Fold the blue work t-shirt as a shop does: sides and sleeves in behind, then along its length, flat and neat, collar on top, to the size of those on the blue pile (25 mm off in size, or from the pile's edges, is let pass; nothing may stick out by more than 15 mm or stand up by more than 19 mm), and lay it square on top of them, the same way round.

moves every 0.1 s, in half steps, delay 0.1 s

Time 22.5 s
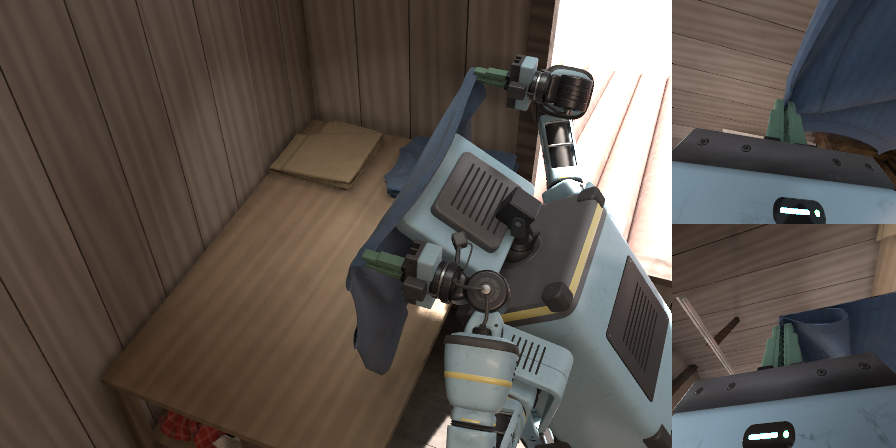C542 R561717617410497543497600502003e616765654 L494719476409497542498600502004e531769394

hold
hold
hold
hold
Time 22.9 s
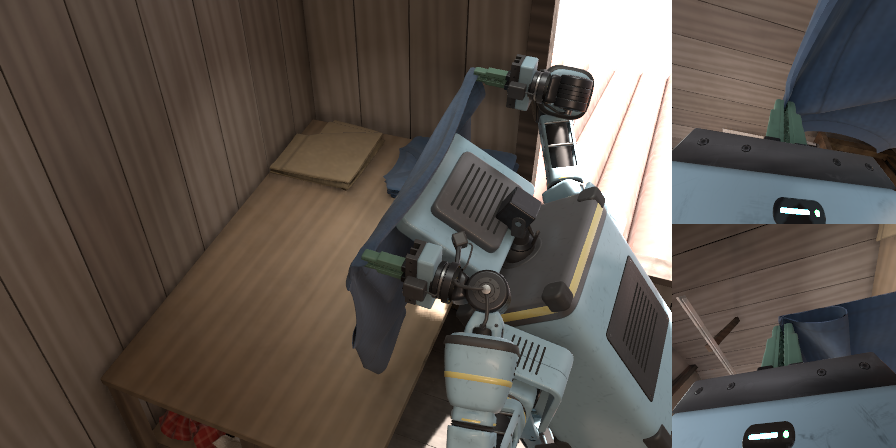C542 R561717617410497543497600502003e616765654 L494719476409497542498600502004e531769394

hold
hold
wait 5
B495500500
B481500500
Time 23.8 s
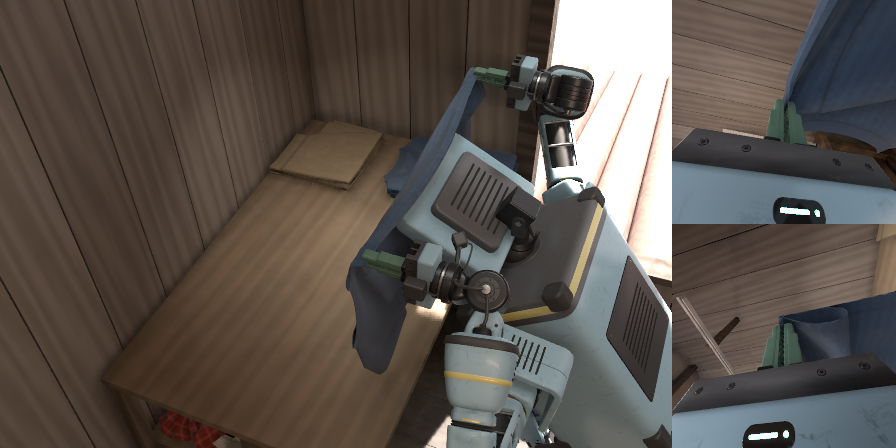C542 R561717617410497543498600502003e616765654 L494719476409497542498600502004e531769394

B466500500
B456500500
B457500500
B467500500
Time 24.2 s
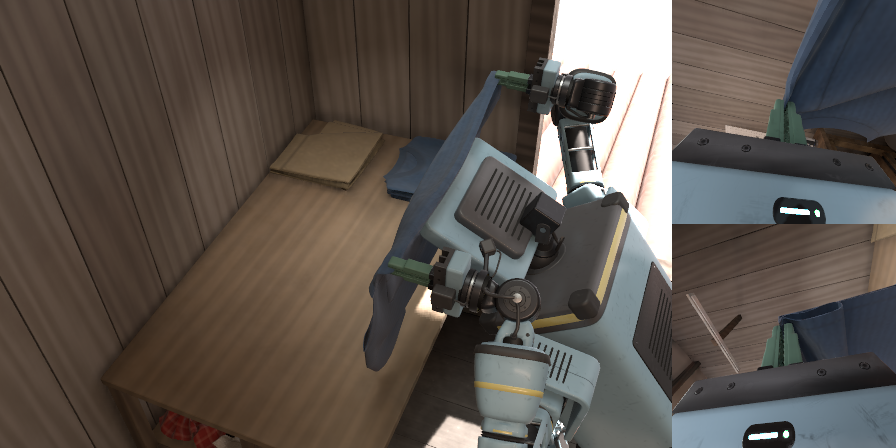C542 R574717610410497543497600502003e627765649 L507719469409497542497600502004e542769389

B484500500
hold
hold
hold
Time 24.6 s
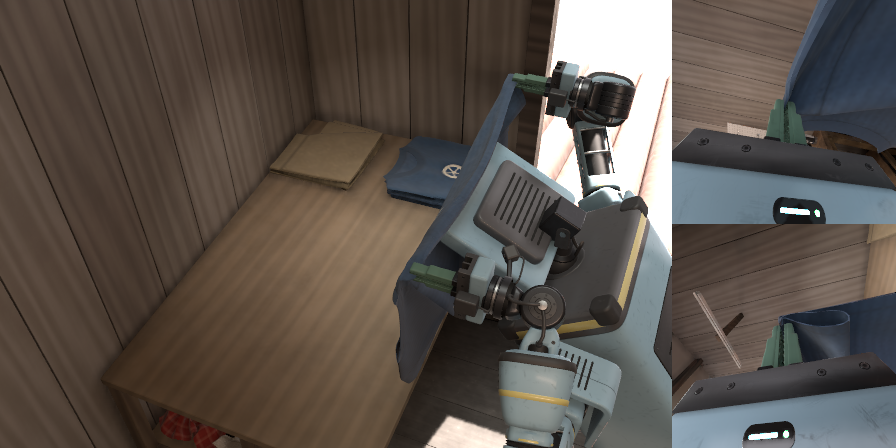C542 R580717608410497543498600502003e635765645 L513719467409497542498600502004e551769385

hold
R504498498
hold
hold
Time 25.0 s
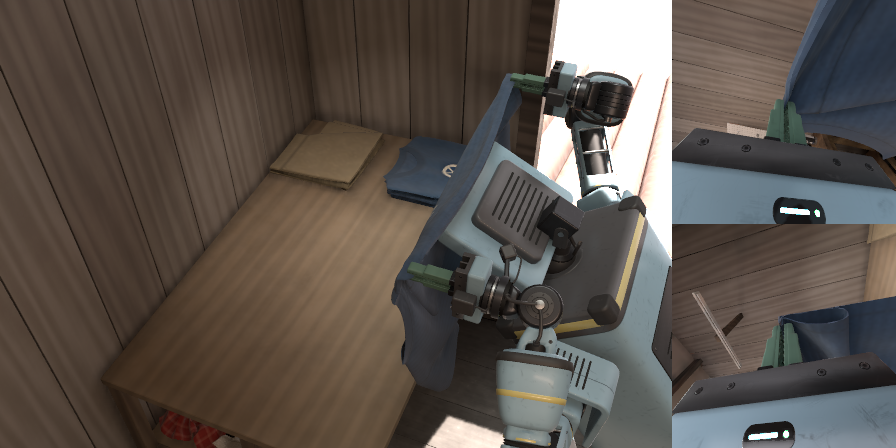C542 R580717608410497543497600502003e635765645 L513719467409497542498600502004e550769385

hold
hold
hold
hold
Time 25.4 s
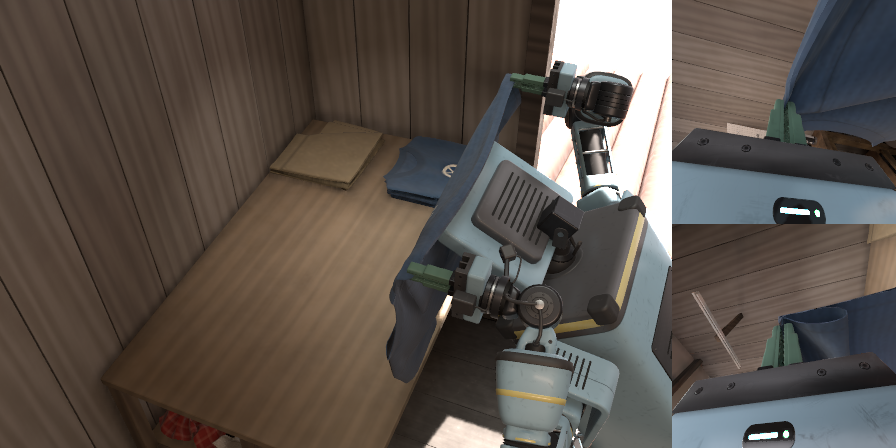C542 R579717608410497543497600502003e635765645 L513719467409497542498600502004e550769385

R500516500499500498500 L500516500499500498500
R498534501498500496500 L498534501496502497500
R496542502497500495500 L496542502497502495500
R495544503497498493500 L495542503497500493500
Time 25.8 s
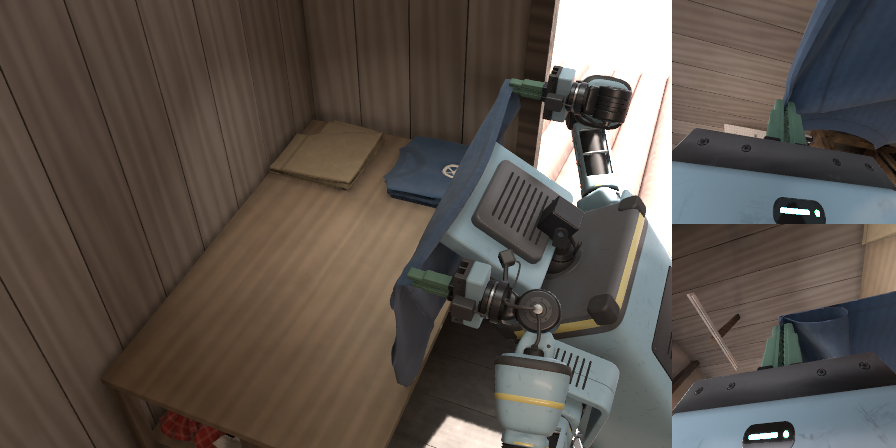C542 R579722608410499543499600501003e635766646 L512724467410499543499600500004e549771384

R489542505494498492500 L489540505496500491500
R481538511495500489500 L480538509495500489500
R467536515495500489500 L467536515495500489500
R457534520494500487500 L457534520494500487500
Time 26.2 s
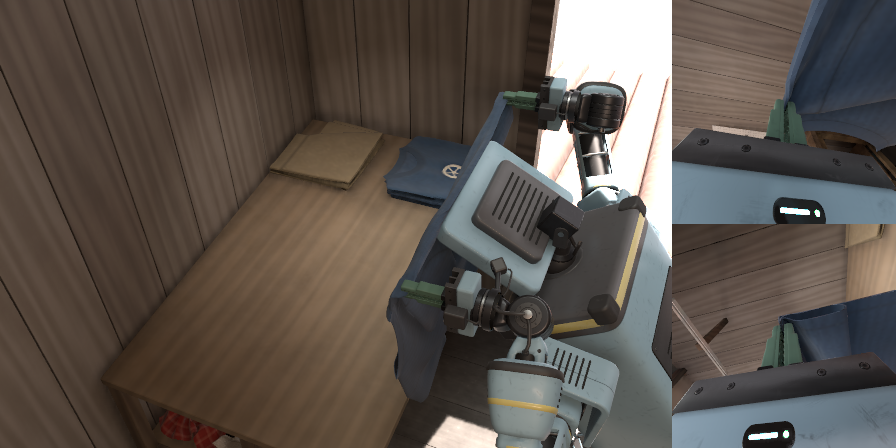C542 R576731609410507543506600497003e637771648 L509732468410507543507600497004e548774384

R453536522494500487500 L455536521494500487500
R455538521493500486500 L455538521493500486500
R458542520493500486500 L457540520493500486500
R457544520493500486500 L457542520493500486500
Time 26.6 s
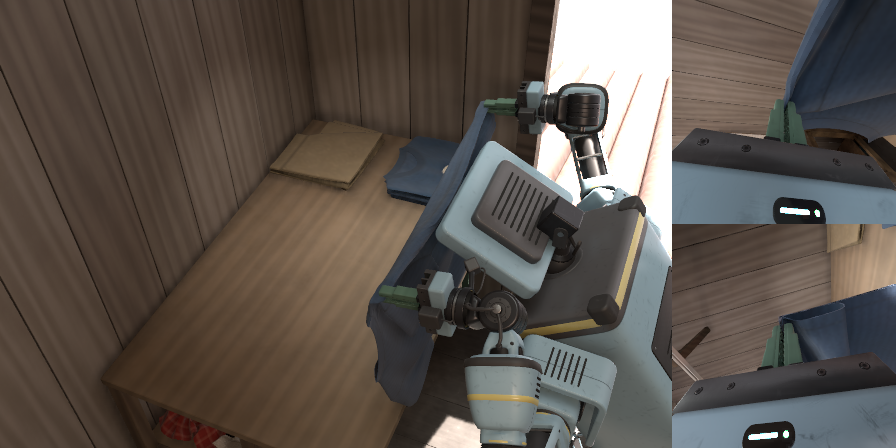C542 R566738614411518542516598492003e634774649 L499740473411518542517598492004e546773385

R456546523493502486500e493514503 L457544520493500486500
R457546520492502484500 L457546520492500484500
R457548520492500484500 L456548519492500484500
R457550520492498484500 L456548519492500484500
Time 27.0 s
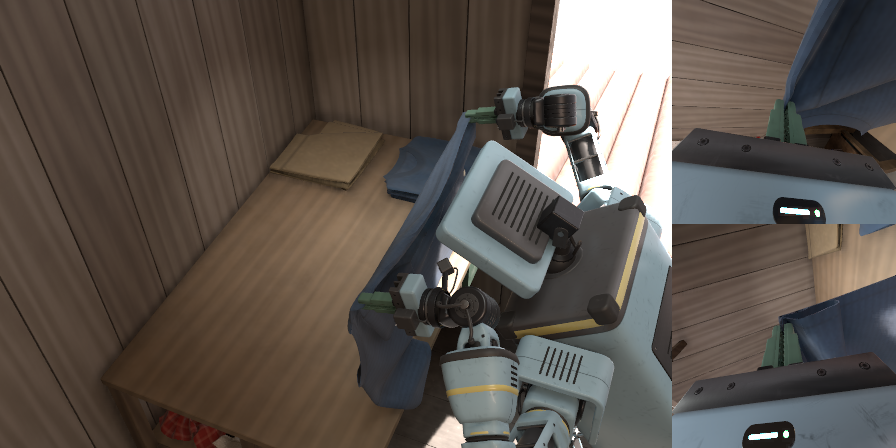C542 R557748618414531541528595487003e632778650 L490750478414531541528595487004e544771387

R457548520492500484500 L455548521492500484500
R457548520492500484500 L457546520492500484500e481486520
R457548520492500484500 L456546519491498482500e479484521
R457548520494500483500 L457546520491500482500
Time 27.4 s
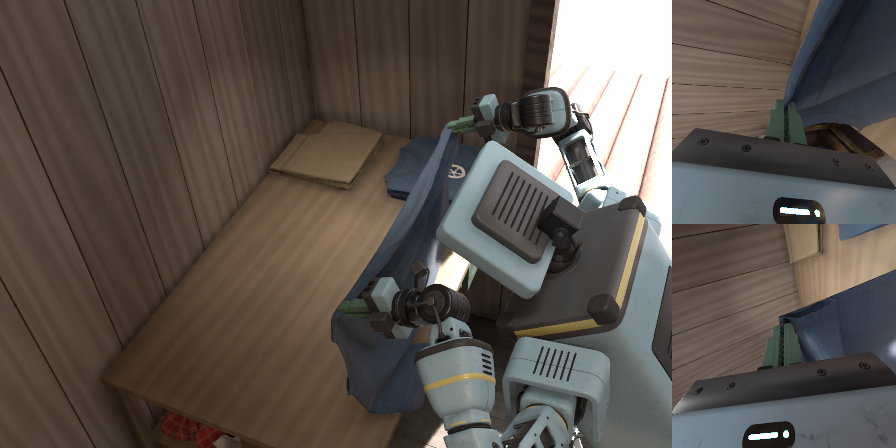C542 R547759623418543538539590481003e629782651 L480760482419543539539590482004e540768391

R458544520492500484500 L458544520492500484500
R458544520492500484500 L460544519492500484500
R460542519492500484500 L460542519492500484500
R460544519492500484500 L462540518493500486500
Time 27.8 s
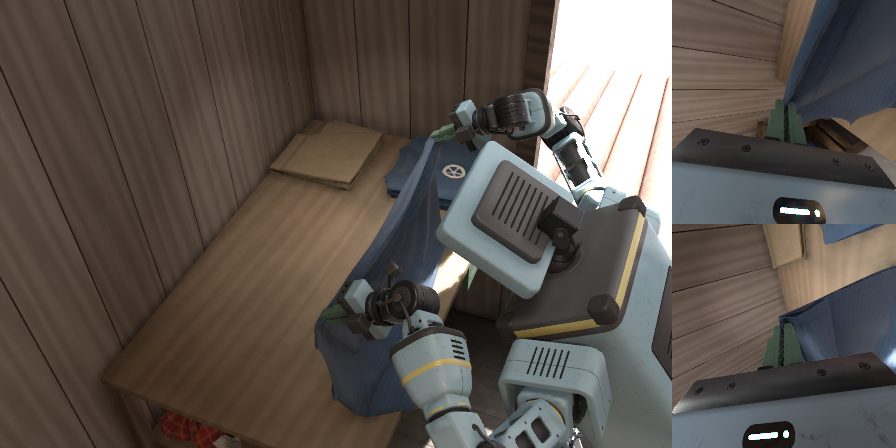C542 R538768627424555535550584477003e624784651 L472770486425555536550583476004e536764396

R464540517493500486500 L463540515493500486500
R466538516495502485500 L465538514493500486500
R467536515496502486500e480502496 L467534515493500486500
R469534515494500487500 L467532515494500487500
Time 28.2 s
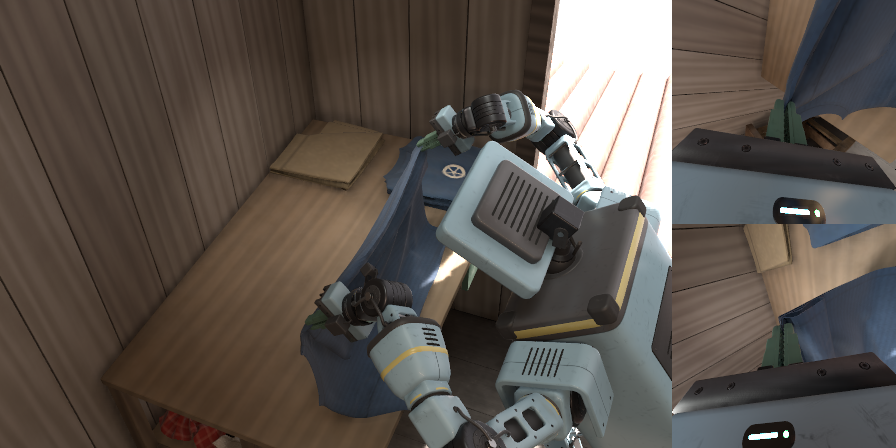C542 R530777631431565533559576472003e618786650 L464778490431565533559576472004e532760402

R474530515494500487500 L471530514495500489500
R475528512495500489500 L475528512495500489500
R476526509496500491500 L478524510495500489500
R480520509497500493500 L480520509496500491500
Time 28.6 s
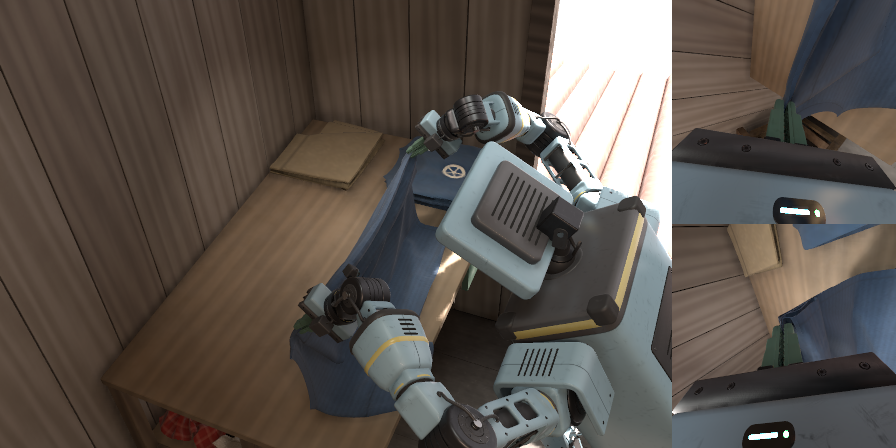C542 R524784634437572530565570469003e614787649 L458785493437572530565569469004e528758408

R490512507497500495500 L487512506
R496504502
hold
hold
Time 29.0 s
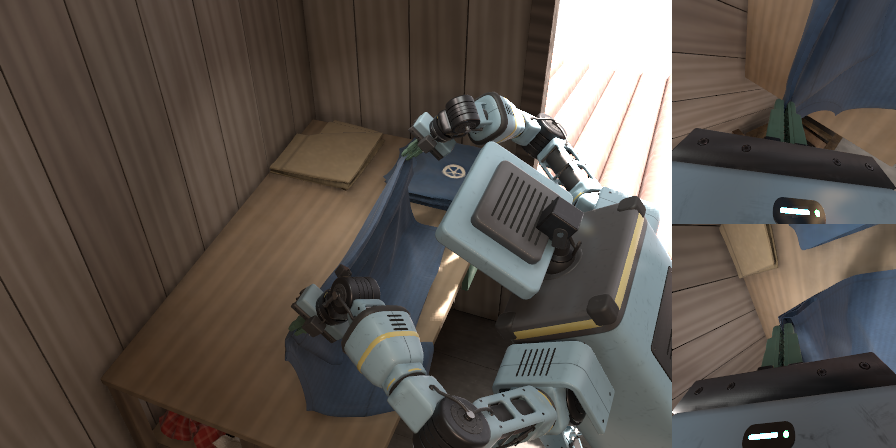C542 R522786635439574528567567468003e612788649 L455787494439574529567567468004e526757411

hold
hold
hold
hold
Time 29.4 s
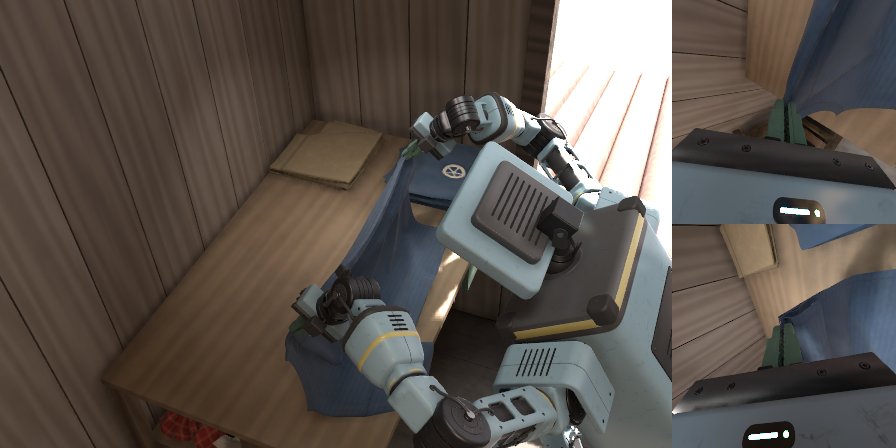C542 R522786635439574529567567468003e612788649 L455787494439574529567567468004e526757411

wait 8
L502500499499500498500
R502500499 B501500500
R504500498 L504500498 B502500500
R506500499 L505500497 B503500500
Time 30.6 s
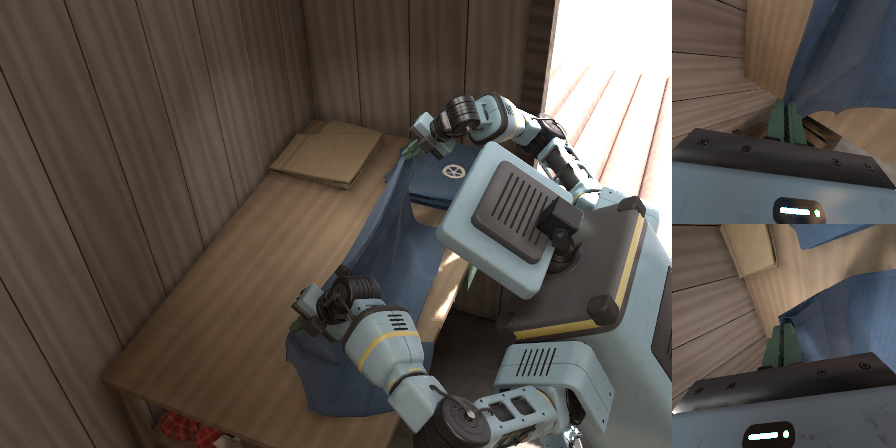C542 R522786635439574529567567468003e612788649 L456787494440575529567567468004e526757411

R508500498 L507500497 B504500500
R511500495 L511500495 B506500500
R513500494 L513500494 B507500500
R514500493 L512500492 B508500500
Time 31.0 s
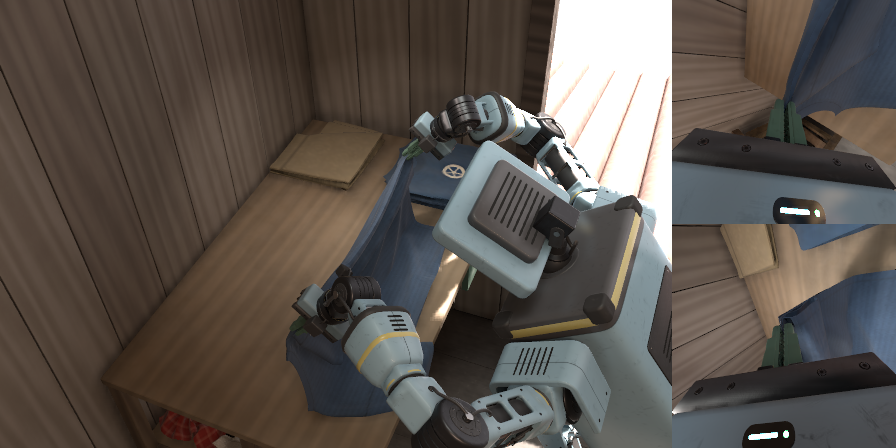C542 R522786635439574529567567468003e611788650 L456787494440574529567567468004e525757411

R516500492 L516500492 B509500500
R518500491 L520500491 B510500500
R520500491 L520500491 B511500500
R522500490 L522502490 B512500500
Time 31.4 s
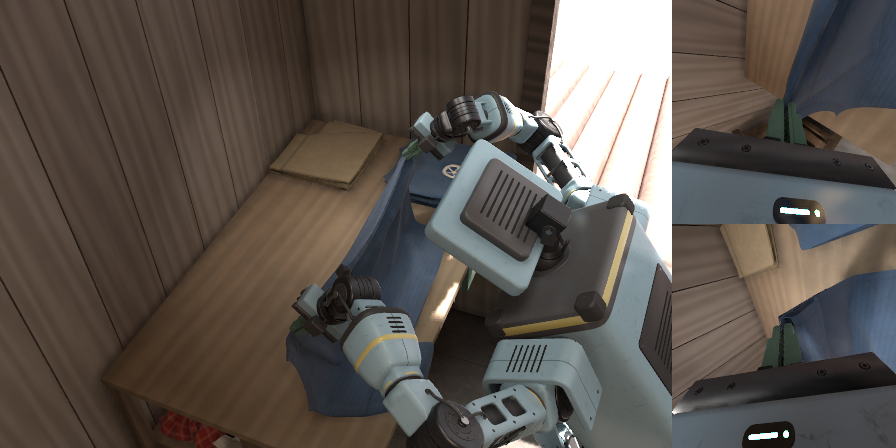C542 R522786635439574529567567468003e610788652 L456787494440574529567567468004e523758410

R524500489 L524502489 B514500500
R525500488 L523500487 B514500500
R525500488 L525500488 B515500499
R527500487499500498500 L529500486 B515500499
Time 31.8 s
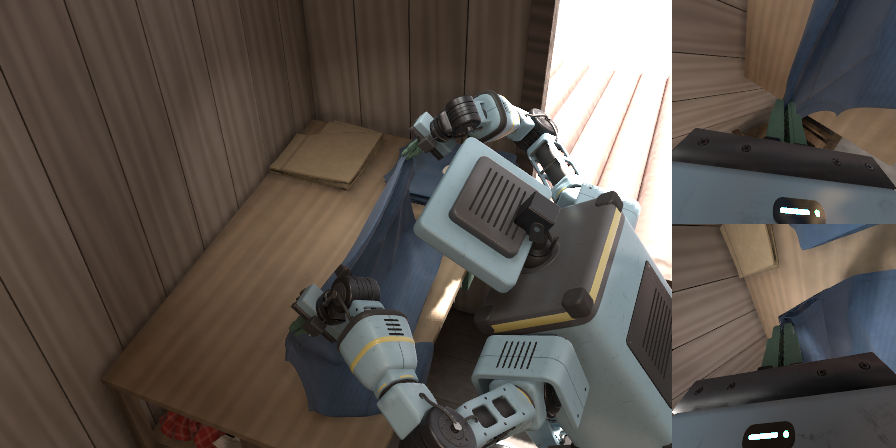C542 R522786635439574529567567468003e608788655 L455787494440574529567567468004e520760409

R530500488 L529500486 B516500500
R529500486 L529502486 B516500500
R529498486 L529500486 B517500500
R531500485 L531500485 B517500500
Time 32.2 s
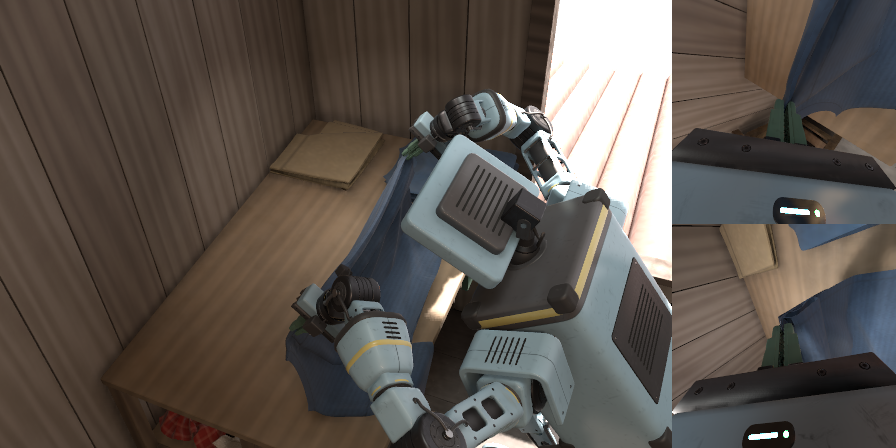C542 R522786635440574529567567468003e605788659 L456787494440574529567567468004e516762408

R531500485 L531500485 B517500500
R531500485e523494502 L531500485e505520482 B517500500
R531500485 L531500485 B517500500
R532500487 L531502485 B517500500
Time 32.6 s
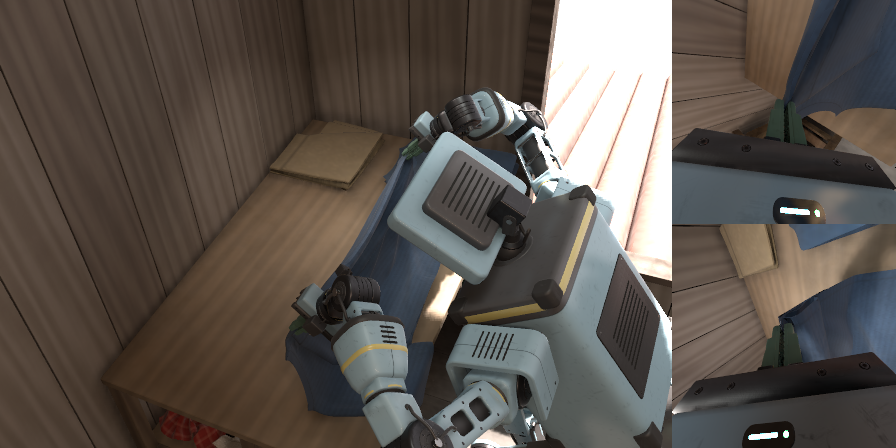C542 R522786635439574529567567468003e602788662 L456787494440574529567567468004e512766407

R531500485 L529502486 B517500500
R531498485 L529500486 B517500500
R529500486 L529500486 B516500500
R527500487 L529500486 B516500499
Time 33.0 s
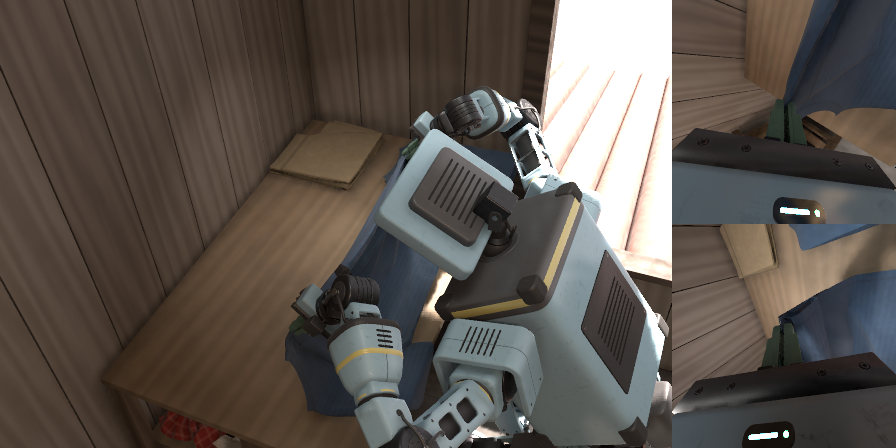C542 R522786635440574529567567468003e599787666 L455787494440574529567567468004e507769407

R527500487 L527500487 B515500499
R526500490 L525500488 B514500500
R526500490 L525500488 B514500500
R523498489 L523498489 B513500500
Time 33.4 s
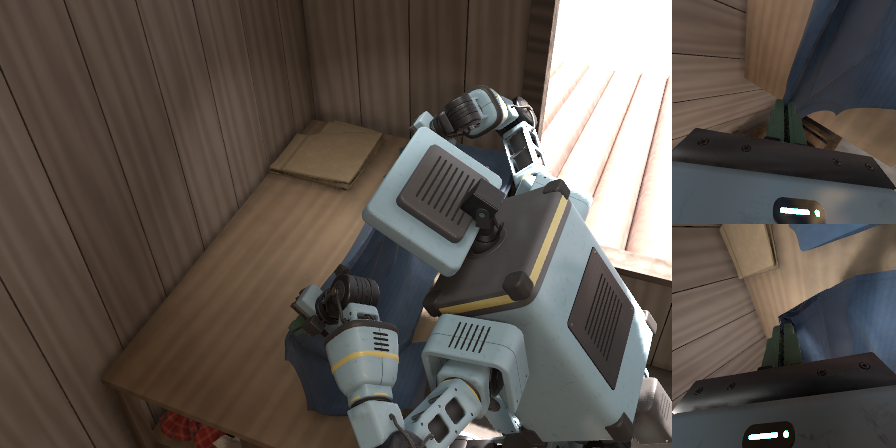C542 R522786635440574529567567468003e597787669 L455787494440575529567567468004e503772407

R522500490 L520500491 B512500500
R520500491 L520500491 B511500500
R518500491 L518500491 B510500500
R516500492 L516500492 B509500500
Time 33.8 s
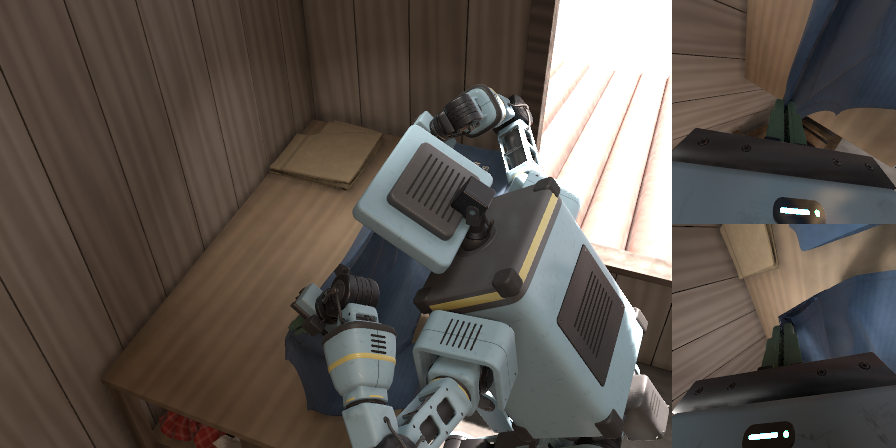C542 R522786635440574529567567468003e594786671 L455787495440574529567567468004e499775408

R514500493 L514500493 B508500500
R511500495 L513500494 B507500500
R509500496 L509500496 B505500500
R507500497 L507500497 B504500500
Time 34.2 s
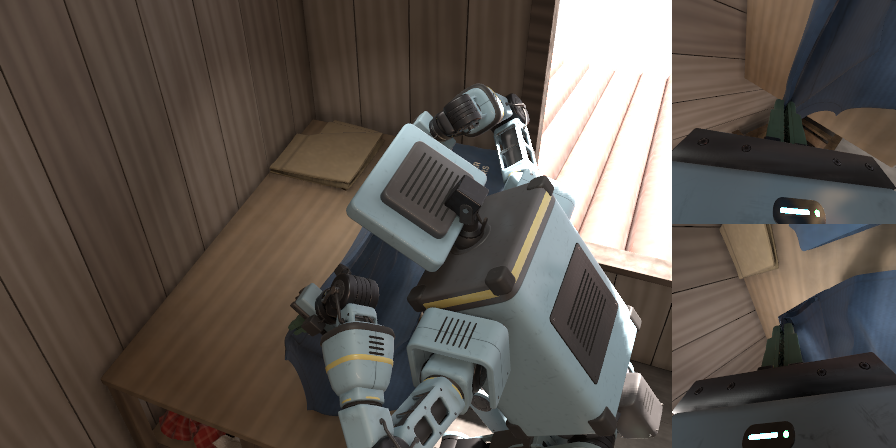C542 R522786635440574529567567468003e592786673 L455787495440574529567567468004e497776408

R505498497 L505500497
R504500498 L504500498 B502500500
R502500499
hold
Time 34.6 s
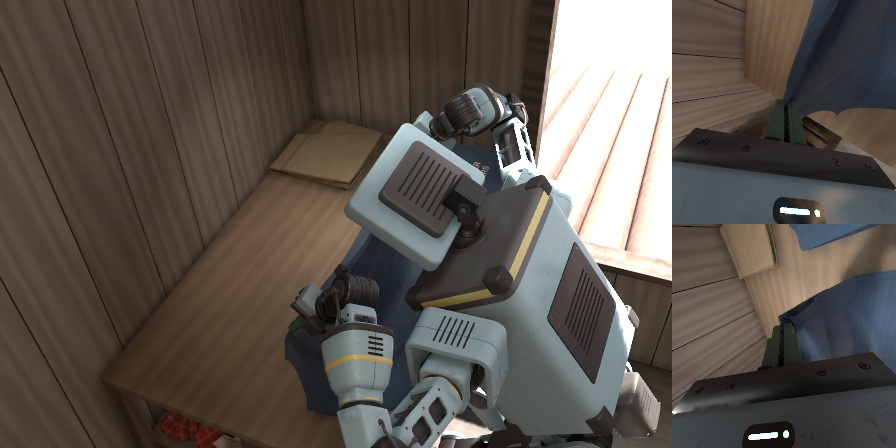C542 R522786635440574529567567468003e591786673 L455787495440575529567567468004e496777408

hold
hold
hold
hold
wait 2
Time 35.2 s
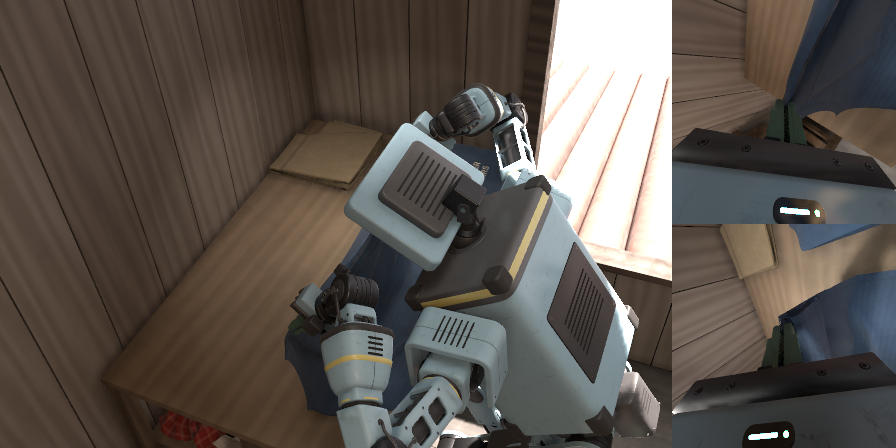C542 R522786635440574529567567468003e591786673 L455787495440575529567567468004e496777408

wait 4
R491508504498500496500 L490508502498500496500
R483516510497500495500 L481516507497500495500
R476524514497500493500 L475524508497500493500
R474526515496500491500 L473526508496500491500
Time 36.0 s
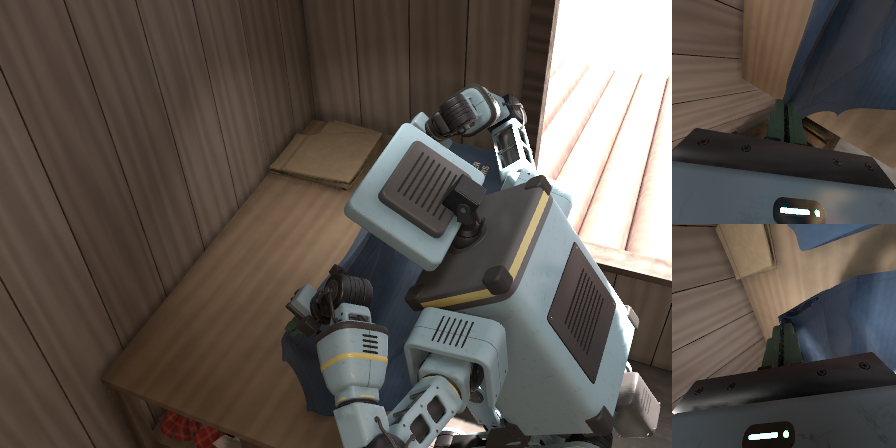C542 R519788637442576528569565467003e590787673 L452790496442576528569564467004e495776409

R471528514496500491500 L469526510496500491500
R468530517496500491500 L466528512496498491500
R467532518495500489500 L465530515495500489500
R465532519494500487500 L463532515494500487500
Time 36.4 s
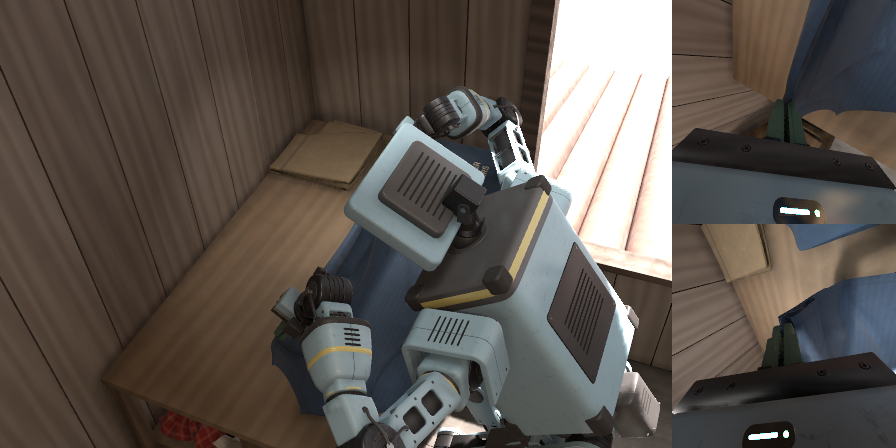C542 R513794640447581525573558465003e587789674 L446796498447581525573558465004e493773412

R462536518494500487500 L462534514494500487500
R461536521494500487500 L460536514494500487500
R461538521494500487500 L459536515494500487500
R459538522496500486500 L458536518494500487500
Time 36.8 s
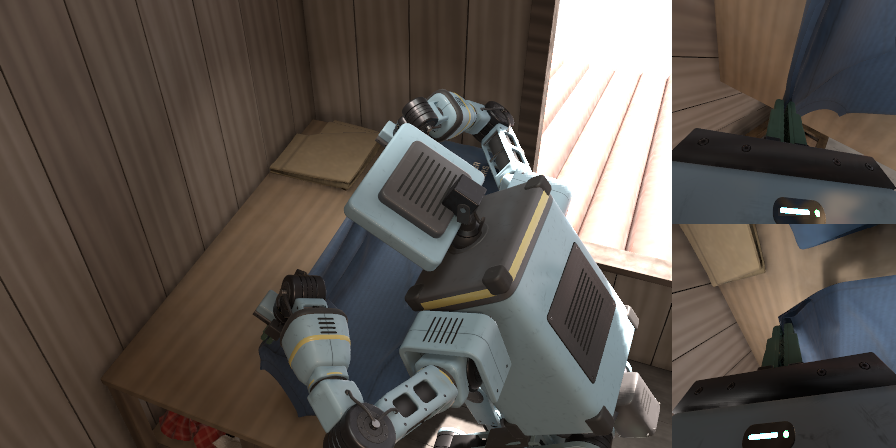C542 R505802644455587521579549463003e582792674 L437803501456587521579549463004e489768417

R459538522495500485500 L458536518493500486500
R459538522493500486500 L458536518493500486500
R459538522493500486500e468502493 L458536518493500486500
R459538522493502486500e465504492 L458536518492500484500
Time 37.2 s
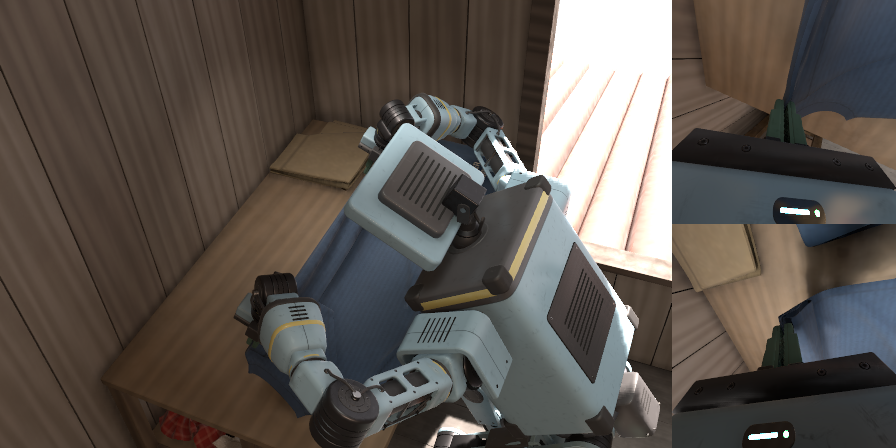C542 R496810649465592516583539461003e575795673 L428811505465592517583539460003e483763426

R459536522495502485500 L458536518492500484500
R460538519495500485500 L458536518493500486500
R460536519493500486500 L459536517494500487500
R462536518494500487500 L461536516494500487500
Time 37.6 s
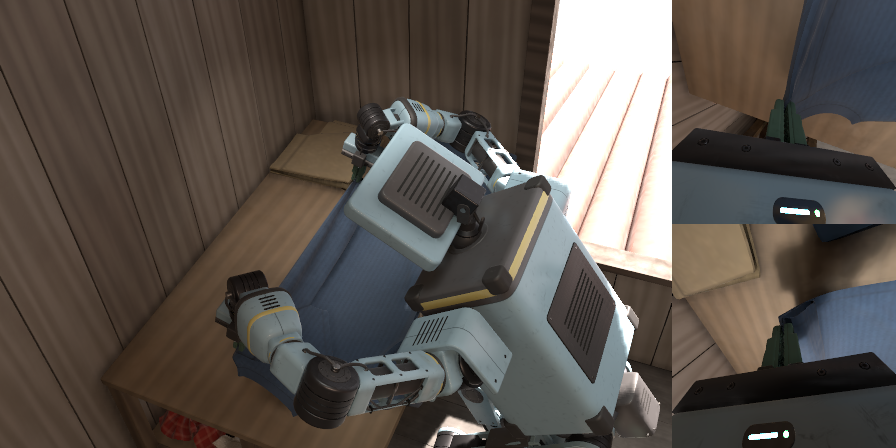C542 R487818653476596511587527459003e567797671 L419819509476596512587526459003e475761437

R465536519497500488500 L464536517493500490500
R467538518497500488500 L464536517493500490500
R466536516496500491500 L466534516496500491500
R467534515496500491500 L467532515496500491500
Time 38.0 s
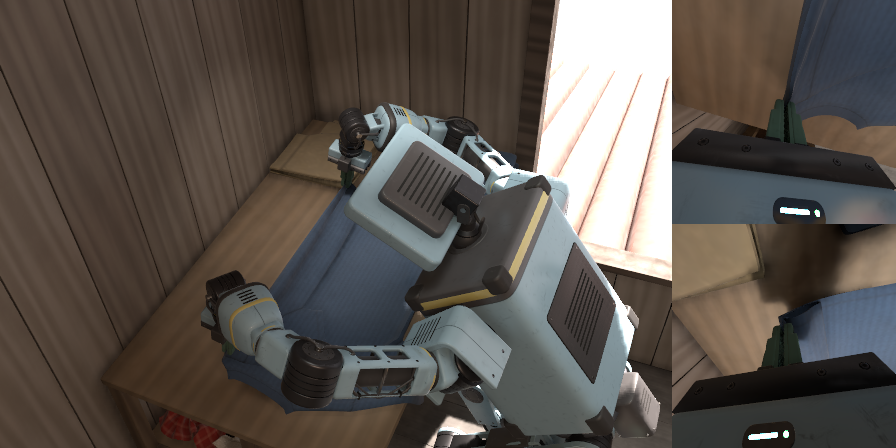C542 R479826657485599507589517458003e559799668 L411827513485599507589517458003e469762448

R471532514497500493500 L470532512496500491500
R474530515498500492500 L472530511497500493500
R477526513499500494500 L476526509497500495500
R482522509497500495500 L480522509497500495500
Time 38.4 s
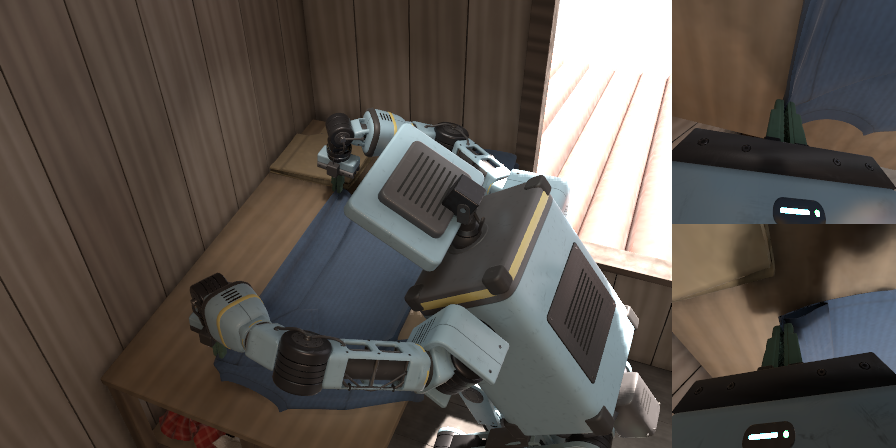C542 R473833660491599504590510457003e552801665 L405834516491599505590511457003e463766457

R489514505 L489514505
L496504502
hold
hold
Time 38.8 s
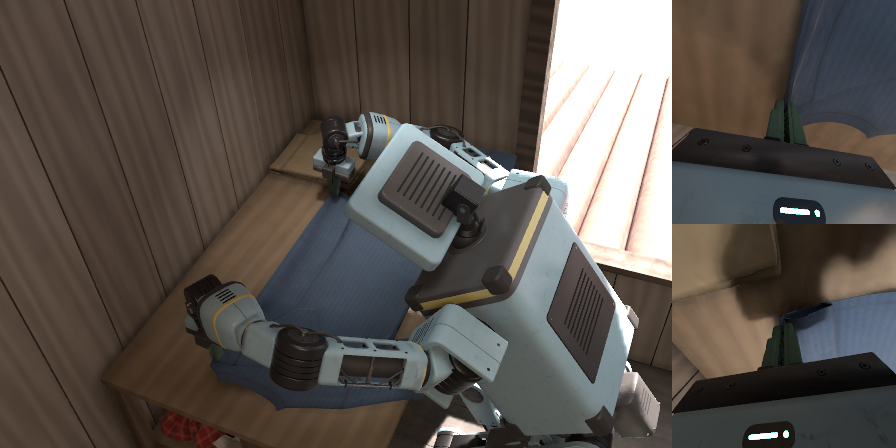C542 R471835661492600503590509457003e549801663 L403837517492600504590509457003e461768461

hold
hold
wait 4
R497502504 L496504500498498501500e495510503
R492506506501500497500 L490508502e492516506
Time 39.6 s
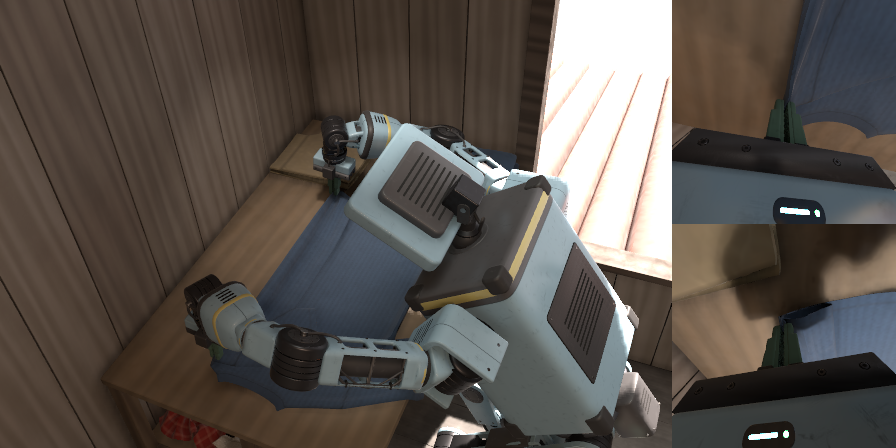C542 R471835661492600503590509457003e549801663 L403837517492600504590509457003e461768461

R488510508 L486510504499500498500e490518511
R487512506 L487512506498500496500e490518516
R487514506499500498500 L487512506
R486514507498500496500 L486514507498500496500
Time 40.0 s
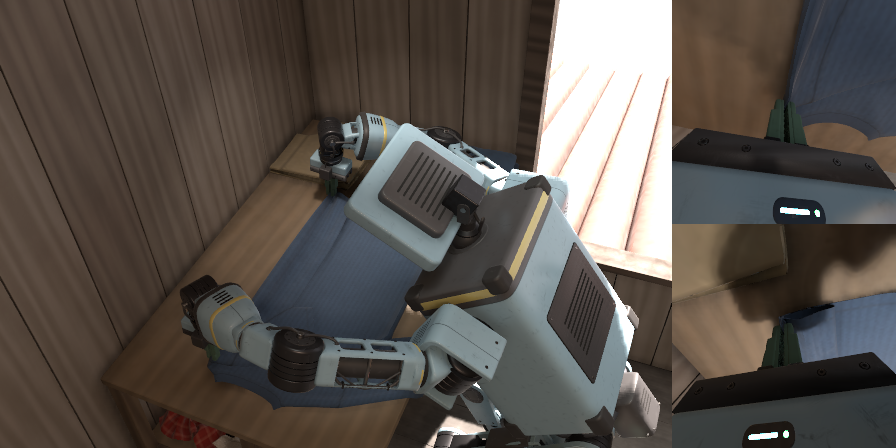C542 R469837662493600503590508457003e547801662 L400839518494600503590507458003e460772463

R486514507500500496500 L484514508498500496500
R486514507500500496500 L485516510498500496500e491522522
R486514507498502496500 L486514509498500496500e490526520
R486514507498500496500 L486514507498500496500e492526520
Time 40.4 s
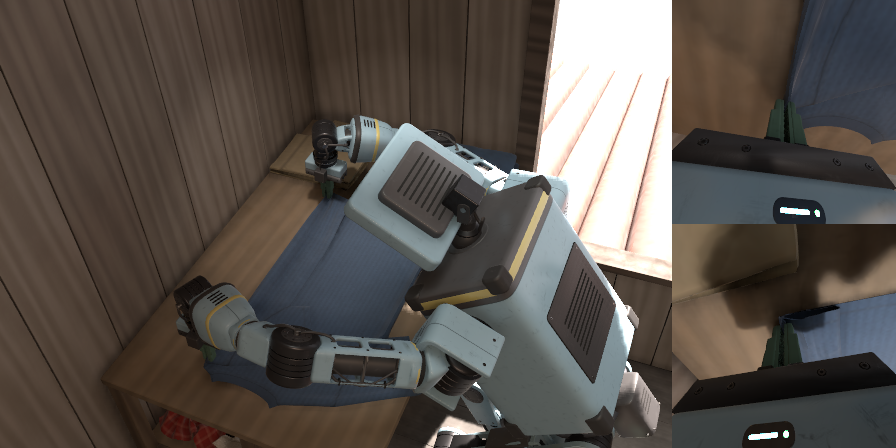C542 R465840664496600502590505457003e543802659 L397842520496600502591504458003e458776468

R487514506500500496500 L487512506496500497500e488532521
R489510505500500496500 L488510508496500497500e492538515
R491508504498500496500 L490510507498502496500e488542512
R490506502498500496500 L493508503498500496500
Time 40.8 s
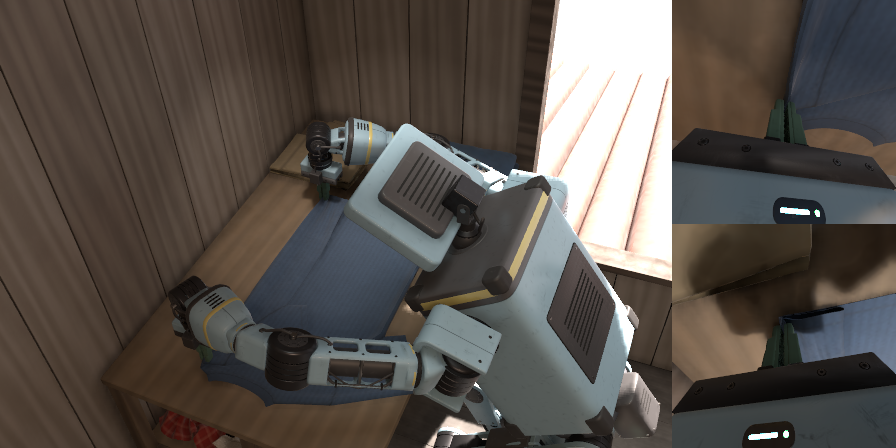C542 R463843665499600501590501457003e539802656 L395845521498600500591501458003e455783472

L496506500e496530506
R498502501
hold
hold
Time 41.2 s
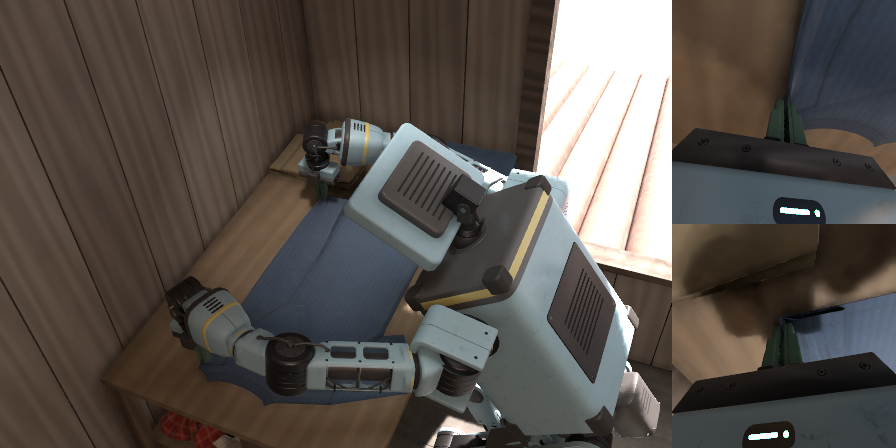C542 R462844665500600501590500457003e536802654 L394846521500600500591500458003e454789473

hold
L500500500
hold
R500500500500500500537 L500500500500500500537
R496502502502500504500 L497500504502502504500
R493502503502498508500 L494500505503502507500
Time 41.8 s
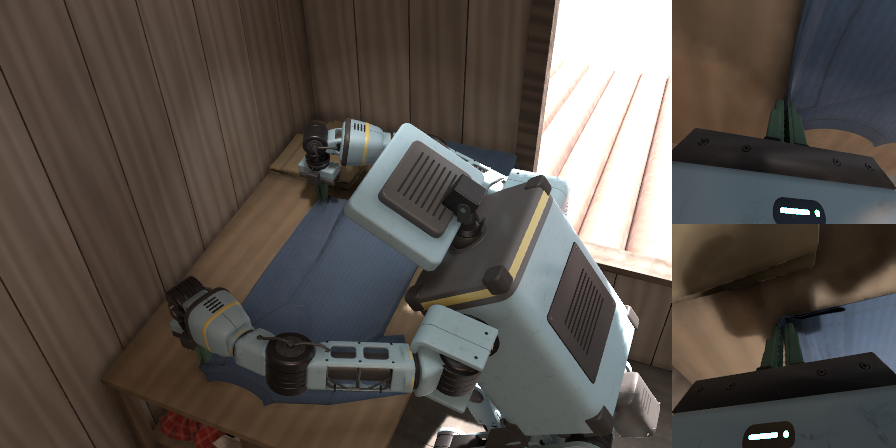C542 R462844665500600501590500457012e537802654 L394846522500600500591500458008e454789473

R490500502502498508500 L492500506504502509500
R488498503504500509500 L490498507504500509500
R486496504505500511500 L487498506504500509500
R487496506505500511500 L487496506505500511500
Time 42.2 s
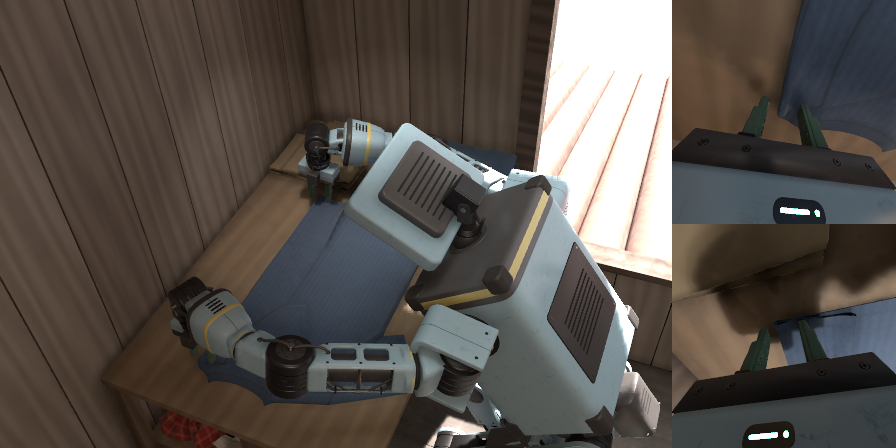C542 R460844666494600503590506457040e538802655 L392845523494600503590507457040e454788471

R487492506506500513500 L487492506506500513500
R489486505506500513500 L487486506506500513500
R491478504503500512500 L490478502505500511500
R495468503502500510500 L496468502504500509500
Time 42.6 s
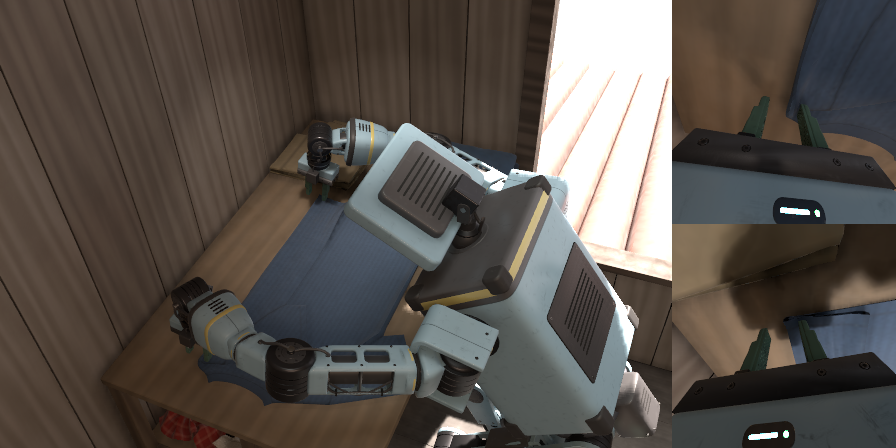C542 R457842667485599507589516458040e540802657 L389844524485599507589516457040e455787469

R504454498503500505500 L505454497
R516440492 L518442491
R533434485498500496500 L533434485499500498500
R547434478497500493500 L550434479497500493500
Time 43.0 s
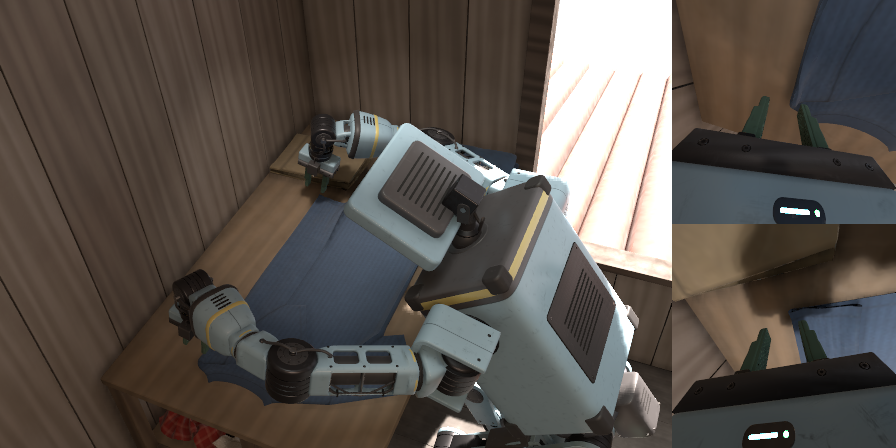C542 R458833667481598509588521458040e542799659 L390834524481598508588521458040e456783465

R561440471495500489500 L561440471495500489500
R571450468494500487500e536472520 L570450466496500486500
R579464465493500486500e546460522 L578464463495500485500e517488452
R581474461491500482500e550454521 L581476461491500482500e517492456
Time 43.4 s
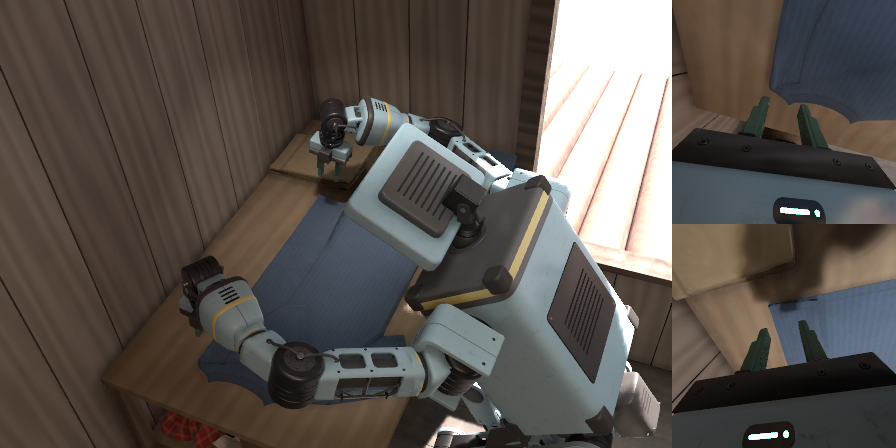C542 R470820661487599506590514458040e549793662 L403821518487599506589514457040e460776456

R572488466491502482500e543462515 L572488466492500484500e513500463
R557498475493502486500e534474511 L556496473493500486500
R532502487496500491500 L531502485
R511500495
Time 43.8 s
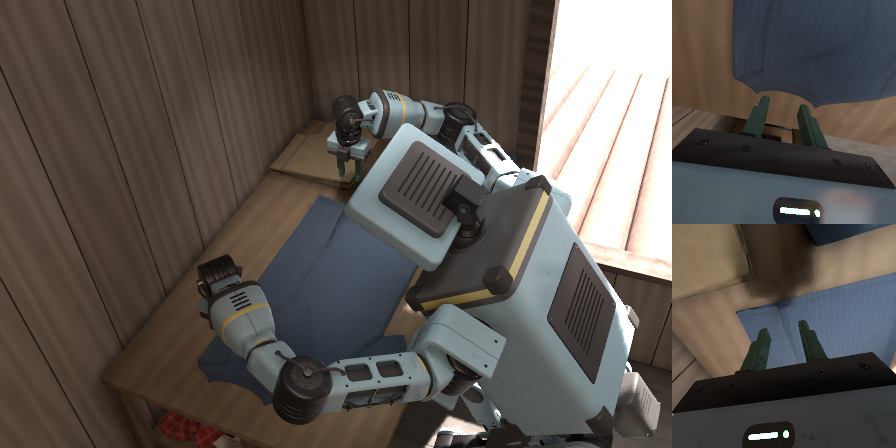C542 R485816654498600501590502457040e558785666 L418818511498600501590502457040e462776448

L500500500499500498500
L500500500
L500500500 B499500500
B490500500
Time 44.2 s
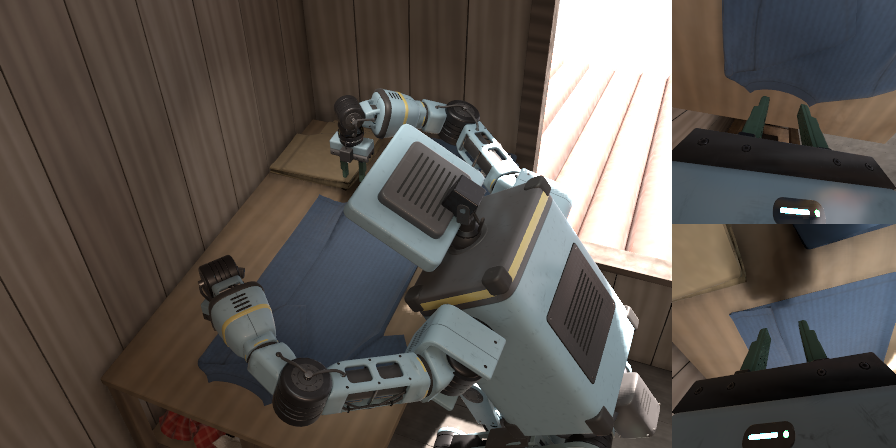C542 R487816653500600500590500457040e558785666 L419818510500600500590500457040e463776448

B476500500
B463500500
B459500500
B466500500
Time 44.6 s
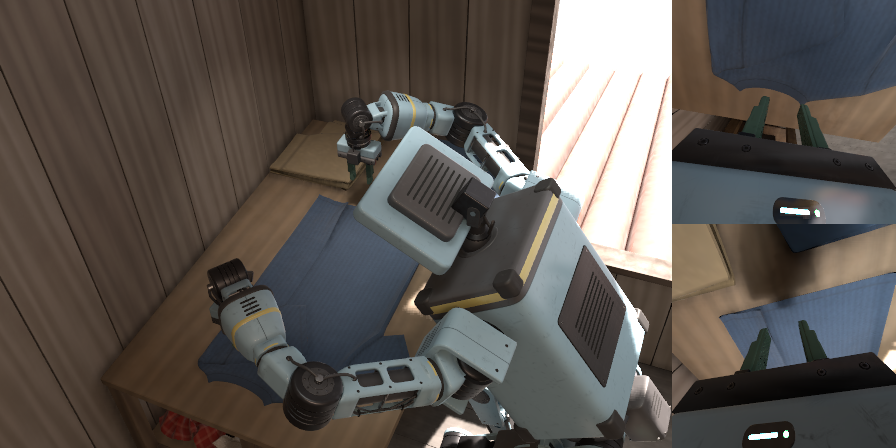C542 R494817649500600500590500457040e566785662 L426818506500600500590500457040e470776444

B483500500
hold
hold
hold
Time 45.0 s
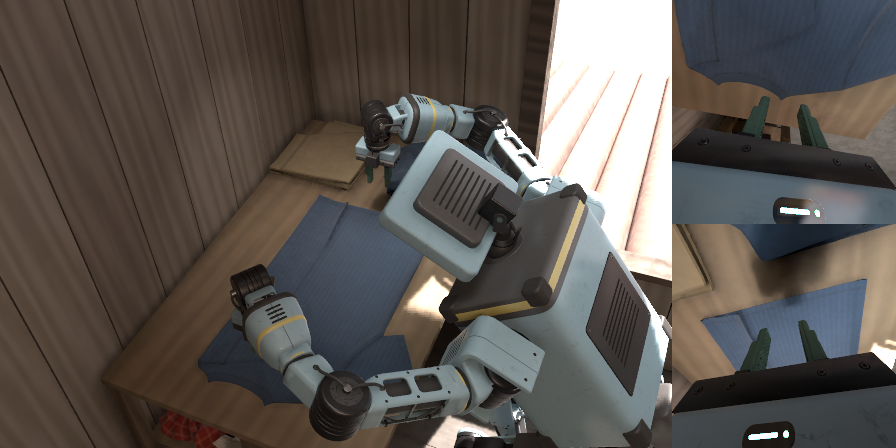C542 R503816645500600501590501457040e575785658 L436818502500600500590500457040e479776440

hold
hold
hold
hold
